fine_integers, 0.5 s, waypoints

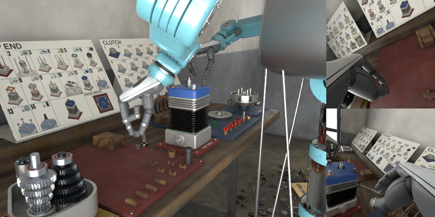R 515 -30 211, -32 39 -86, 52 84 19, 21, tips 15 29 125, 21 65 125, 4 65 125. L 305 359 118, 1 0 -100, -58 -81 0, 1, tips 15 -36 124, 16 -59 126, 7 -45 62. Base. Camera -312 704 340, 80 -55 -23, -57 -82 -1
51510,-2963,21066,-6676,-25940,-4281,2090,1498,2875,12459,2078,6465,12496,418,6464,12503,30464,35883,11818,-29894,9631,-120,54,1489,-3634,12427,1560,-5869,12612,668,-4507,6233,0,0,0

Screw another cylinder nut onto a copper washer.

51520,-2957,21058,-6675,-25936,-4288,2070,1553,2931,12432,2082,6472,12495,420,6484,12511,38939,22271,21441,-29778,10094,-102,0,1701,-4990,11954,1800,-4316,12048,666,-4505,6214,4,-5,-2
